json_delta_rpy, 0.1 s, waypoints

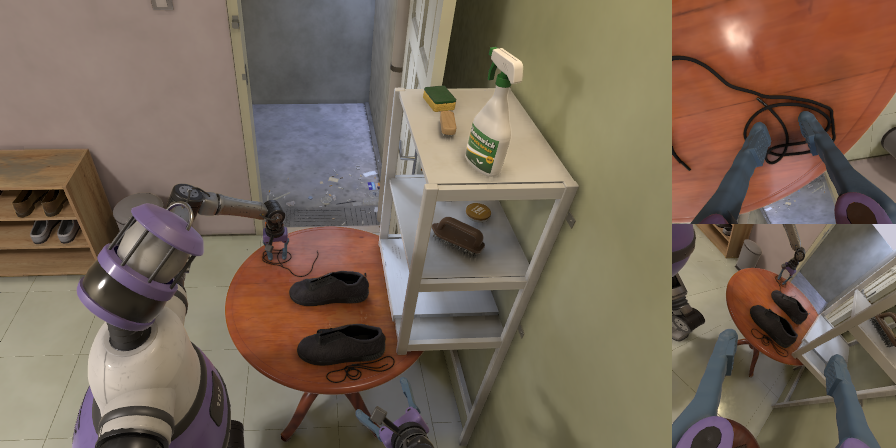R 535 -112 358, -16 89 -43, 87 33 36, 100. L 326 690 22, 0 0 -100, -100 5 0, 35. Camera 347 -615 1322, 11 74 -66, 99 -14 2

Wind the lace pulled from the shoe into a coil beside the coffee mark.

{"right": {"position": {"x": 0.0, "y": 0.2, "z": 0.4}}, "left": {"position": {"x": -0.3, "y": 0.5, "z": -4.3}, "rotation": {"roll": 0.1, "pitch": -0.1, "yaw": -1.0}}}
